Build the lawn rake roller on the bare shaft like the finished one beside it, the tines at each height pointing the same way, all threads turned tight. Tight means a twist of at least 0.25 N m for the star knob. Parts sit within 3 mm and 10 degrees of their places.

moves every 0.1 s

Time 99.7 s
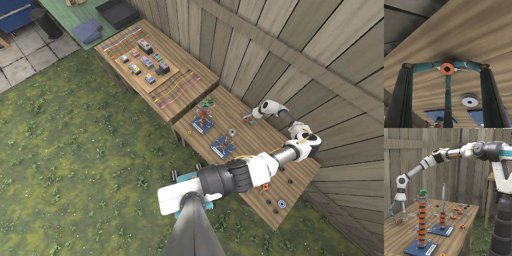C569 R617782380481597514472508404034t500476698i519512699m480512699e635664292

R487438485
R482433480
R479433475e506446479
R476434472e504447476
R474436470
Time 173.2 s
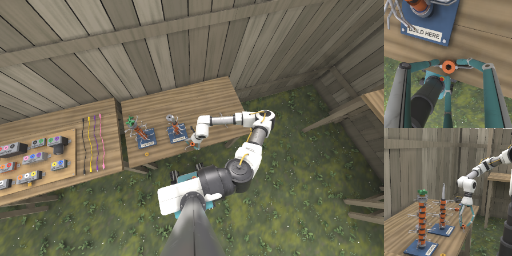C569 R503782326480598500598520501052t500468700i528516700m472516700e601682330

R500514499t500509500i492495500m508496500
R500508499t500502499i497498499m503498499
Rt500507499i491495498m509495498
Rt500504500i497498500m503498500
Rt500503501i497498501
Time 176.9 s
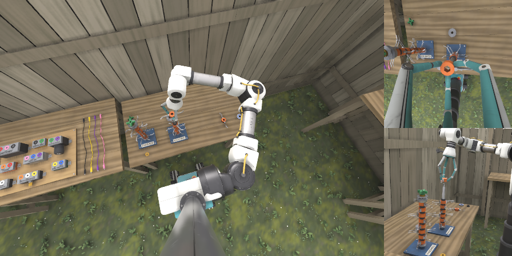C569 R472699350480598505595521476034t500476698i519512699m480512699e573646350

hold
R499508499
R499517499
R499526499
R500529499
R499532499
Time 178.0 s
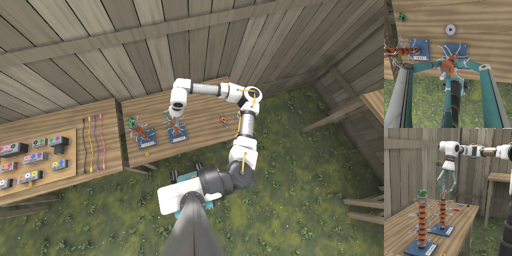C569 R472722350480598505595520476034t500476698i519512699m480512699e574657349

R499524498t500502500i497498499m503498499
Rt500500499i500501500m499500500
Rt500499500i501501500m499501500
Rt500498500i502501500m498501500
Rt500498500i502501500m498501500
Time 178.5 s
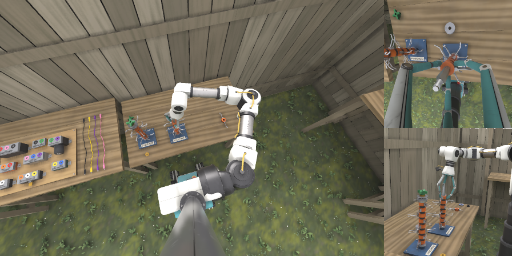C569 R472729350480598505595521476038t500474699i521513699m478513699e574661349

Rt500495500i506503500m495503500
Rm495503500
Rt500496501
R500497500i502501501
R501487501
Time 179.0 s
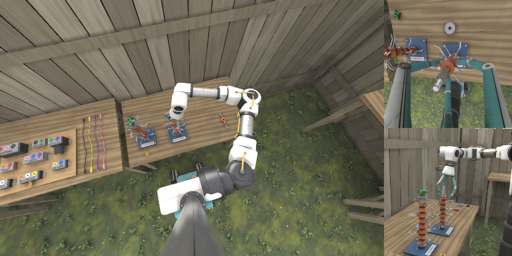C569 R472728350480598505595521476051t500468699i527516699m473516699e574661349

R504476504t500502500i498499500m502499500
R514465513500501500500i497498499
R526461524t500507499i491495498m508495499
R539468534499502499500t500500501i500499500m499500500e535483488
R549478539499502498500t500504499i496497499m504497499
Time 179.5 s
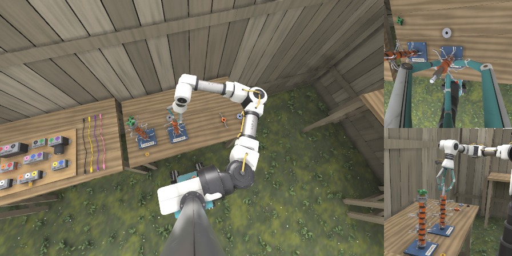C569 R479717357480598506595521475039t500473699i521513698m477513699e581655347

R556492540499502497500t500499500i503501501m498501501
R559501538499502497500i502501501
R561509535500503497500t500498501
R562514532500503497500
R562518529500503497500
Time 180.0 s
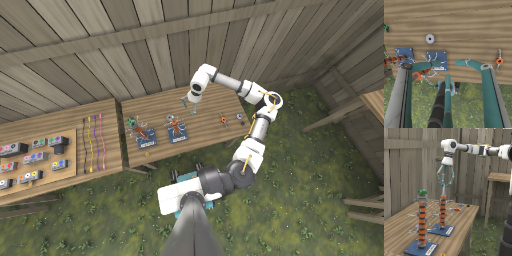C569 R502717372484599505594517472044t500471700i524514700m476514699e597655339

R563521526499503497500
R564524523499503497500
R564525520499503497500
R565527517500503497500e531504473
R564527514500503496500e529503473
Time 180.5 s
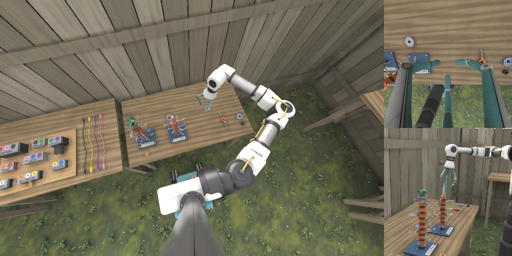C569 R527727381487599504594513468044t500471700i524514700m476514699e610657329

R565529510499503496500e528501473
R564530507499503496500
R565531505499503497500
R564531502499503497500
R565532499499503497500
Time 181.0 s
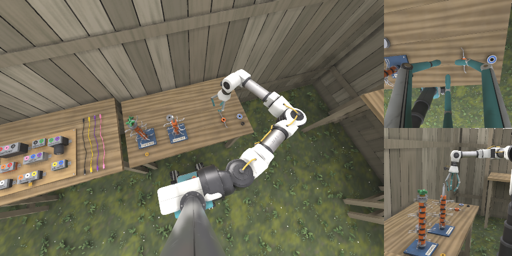C569 R553739385492600503593509464044t500471700i524514700m476514699e620658319

R564533496499503497500
R564533493499503497500
R563533491499503497500
R562534488500503497500
R561534485500503497500
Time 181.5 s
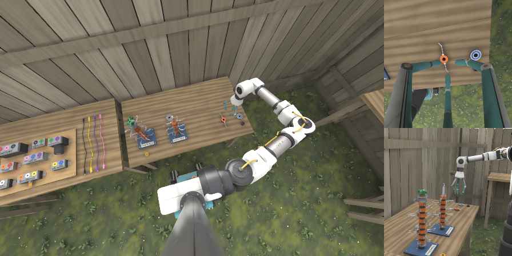C569 R576752383495600501592505461044t500471700i524514700m476514699e628659308

R561535483499503497500
R560535480499503497500
R558537478499503497500
R554537477
R545535478
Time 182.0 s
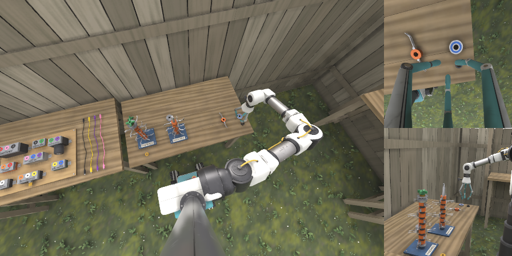C569 R602768376499600500590501457044t500471700i524514700m476514699e632659299

R533531482500501499500
R520521488
hold
hold
hold
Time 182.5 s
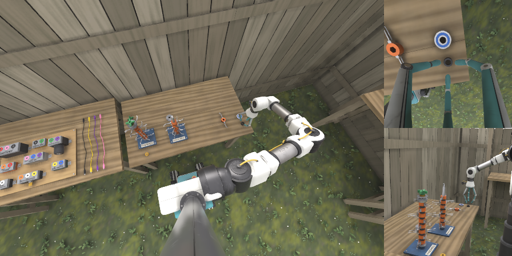C569 R611776371499600500590500456044t500471700i524514700m476514699e633659297

hold
R499509499
R499519500
R499528500
R499529500t500503500i497499500m502499500
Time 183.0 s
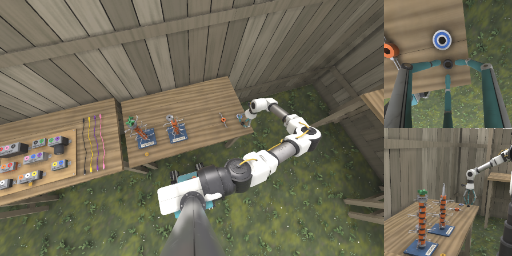C569 R611783372499600500590500456044t500471700i524514700m476514699e632661298

R499521499t500509500i492496500m507496500
R499512498t500502499i497498499m503499499
Rt500507498i492495498m509495498
Rt500504500i497498500m503499500
R499499499t500503501m502499501
